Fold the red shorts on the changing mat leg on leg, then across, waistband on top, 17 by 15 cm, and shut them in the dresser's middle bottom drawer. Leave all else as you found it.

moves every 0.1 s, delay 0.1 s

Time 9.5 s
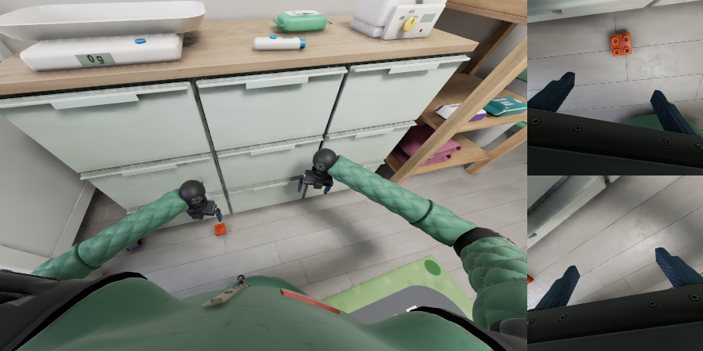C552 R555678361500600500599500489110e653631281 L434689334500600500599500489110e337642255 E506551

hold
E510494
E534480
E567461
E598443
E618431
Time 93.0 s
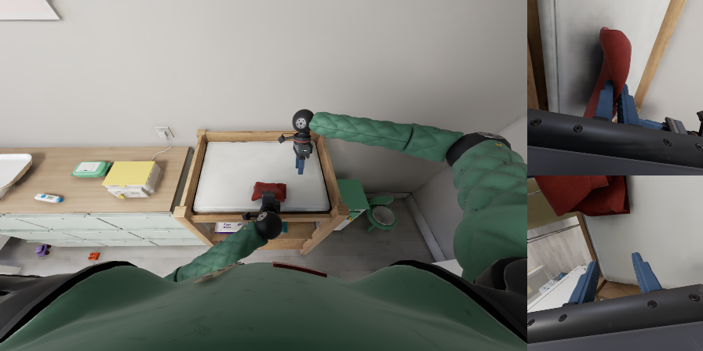C557 R537664362501590456498544590048e645594324 L500673339501559581502419559008e395680237 E500556

R514498494506500501500 L497486506488501500500
R514498493506500500500 L497487506489502500500
R514499493507501500500 L496487507489503501500
R513499493507501500503 L496486508489504501500
R513498493507500500500 L496486509489504501500e513499529
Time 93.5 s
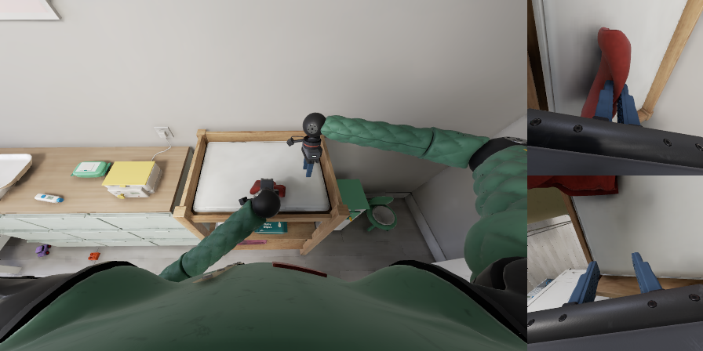C557 R545664359501595468498532595048e653591316 L499666343503575566504434575008e402682247 E500556

R512498493507500500500 L495486509489503501500e514499530
R512498492507500500500 L494486509489503501500e515499529
R511499492507500500500 L494487507489504501500e515498526
R510499492507501500500 L493487506489504501500e514497525
R509499492507501500503 L491488505489504501500e512497524
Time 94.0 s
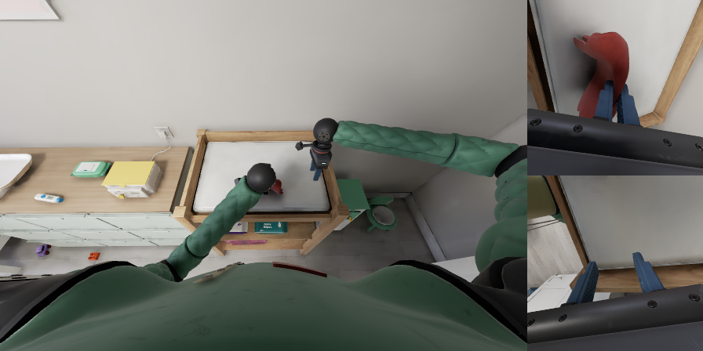C557 R552664355500598481498519598051e661588307 L497659348506587549512451586008e409681260 E500556

R508499493507500500500 L490490502490506502500e504495522
R507498494507500500504 L488489502492509502500e487489531
R505498494507500500500 L487490502494510502500e459477546
R504499495507500500500 L485491502494511503500e452472549
R502498496507500500500 L483491503494512503500e459472540
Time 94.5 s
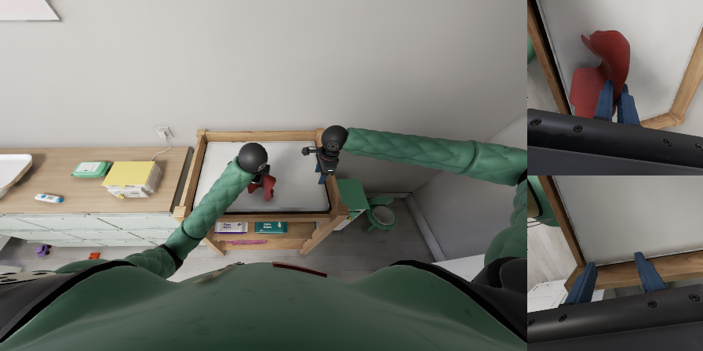C557 R557664352500600494499506600055e667586299 L492654350508594533525466591008e402676276 E500556

R502498496506500500500 L485492502495512502500e469476530
R502498495505500500500 L485491502495512502500e472477526
R502499495505500500503 L485491501494512503500e475478524
R502499496505500500500 L483492502494512503500e477479521
R501499496505501500500 L483493503495512502500e477480518
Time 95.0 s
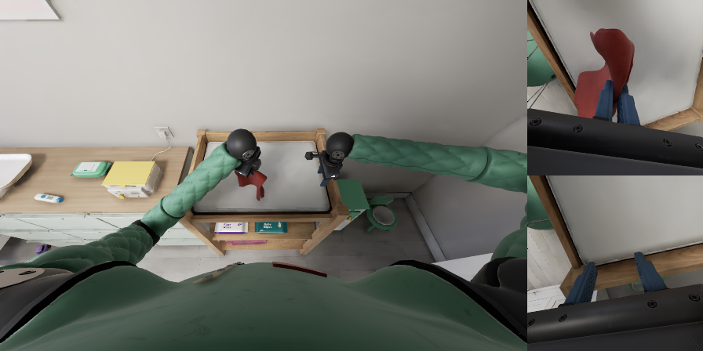C557 R559664350500600505499495600055e671585294 L484650352508597521547478585008e384662292 E500556

R501499497505501500500 L484493503495512502500e475475520
R500498497505500500500 L483493503495512503500e472470523
R500498496504500500500 L484493502495511503500e473468522
R501499496504500500500 L485493501495511502500e474467521
R501499496505500500500 L485493501496512502500e472465519
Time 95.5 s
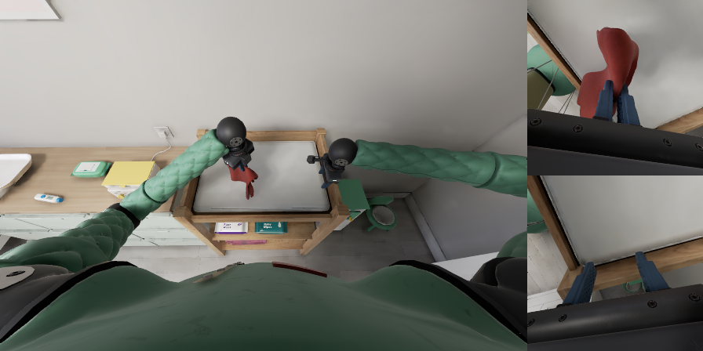C557 R560664348500599514500486599058e673585290 L476647354507599510566488574008e369648302 E500556

R501500496505500500500 L485494501498513502500e473465517
R500499496505500500500 L486494501499513501500e474466514
R500499496504500500500 L486494500499513501500e475465512
R500499497504500500500 L486493499499512501500e477466510
R500499497504500500500 L486494499500512501500e478466509
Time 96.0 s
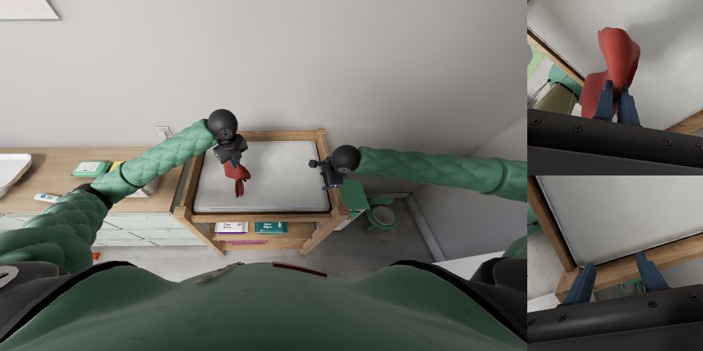C557 R561664347500597523500477597058e674585286 L468644355505600505582493557008e354629309 E500556

R500499497504500500500 L486495498500513501500e479466508
R500499497505500500503 L486494498499512501500e481469506
R499499497505500500500 L486494498499511501500e486477502
R499499497504500500500 L486495497499512501500
R499499497504500500500 L486496496499512501500
